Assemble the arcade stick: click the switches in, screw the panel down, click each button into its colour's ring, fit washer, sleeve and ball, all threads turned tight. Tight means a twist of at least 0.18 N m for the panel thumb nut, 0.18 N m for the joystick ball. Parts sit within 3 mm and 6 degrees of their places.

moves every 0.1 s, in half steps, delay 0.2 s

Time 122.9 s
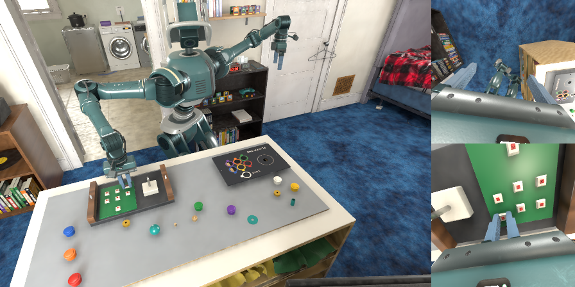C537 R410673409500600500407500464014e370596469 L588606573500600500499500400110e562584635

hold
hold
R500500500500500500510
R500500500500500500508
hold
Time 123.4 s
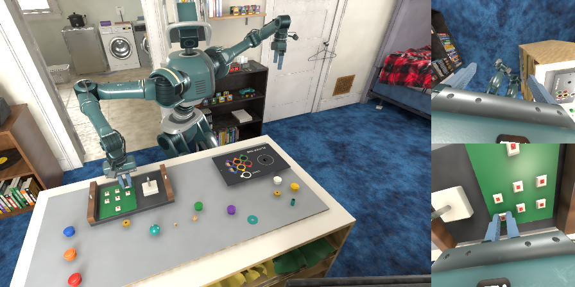C537 R410673409500600500407500464014e370596469 L588606573500600499499499400110e562583635

hold
R500496500
R500482500
R508464501
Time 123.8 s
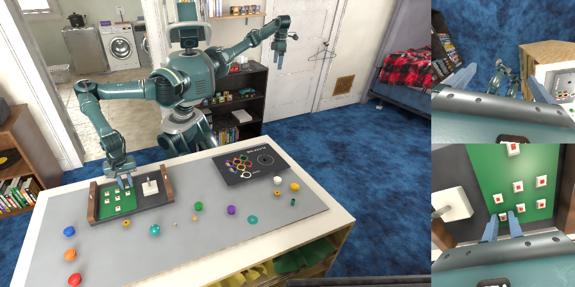C537 R411673409500600500407500464022e370596469 L588606573500600500499500400110e562583635

R525446507e499490504
R550434513500496500507e503492492
R576426518500484500500e509494475
R597432524500472500500e516496454
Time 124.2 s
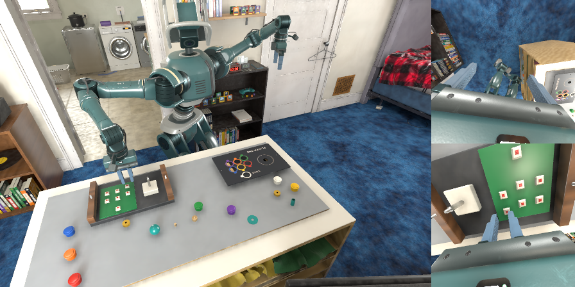C537 R414664410500600500407500464022e370594470 L588606573500600500499500400110e562583635

R611452528502464500500e521500437
R618478531502462500500e533508419
R622500532502458498500
R624514532500456498500
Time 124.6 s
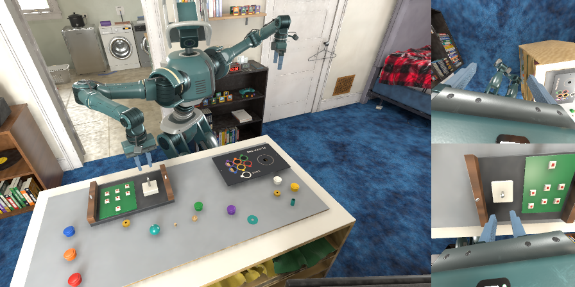C537 R432652414500600500414499448029e373594462 L588606573500600500499500400110e562583635

R624520534500452498500
R624520536500450500500
R621518538500450500500
R621518538500450498500
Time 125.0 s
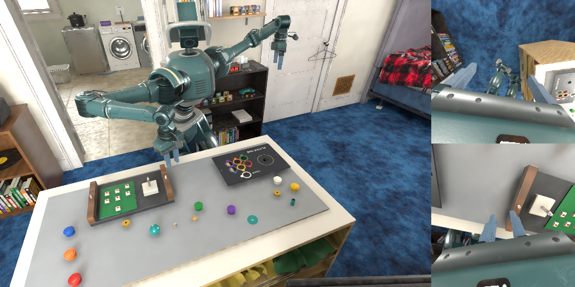C537 R461654422500600500439500421029e385596441 L588606573500600500499500400110e562583635

R623518538500450498500
R623518540500450498500
R623518540500450500500
R622518542500450498500e639530464
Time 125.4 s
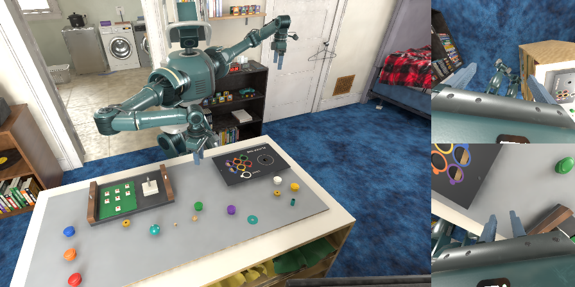C537 R487658430500600500471500404029e408603421 L588606573500600500499500400110e562583635

R622518544500452498500
R619518542500456498500
R609518540500458500500 L500500500
R595516535500460498500
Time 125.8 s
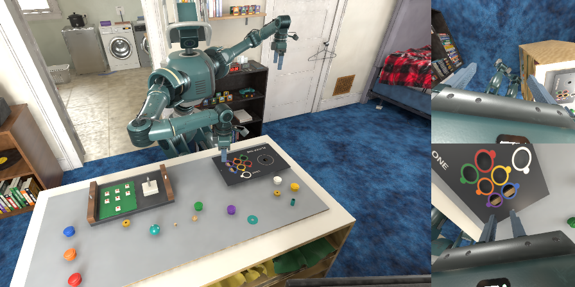C537 R512662439500600500506500400029e438610413 L588606573500600500499500400110e562584635

R578514530500466498500
R557516520500474498500
R530520512
R511520504500496498500
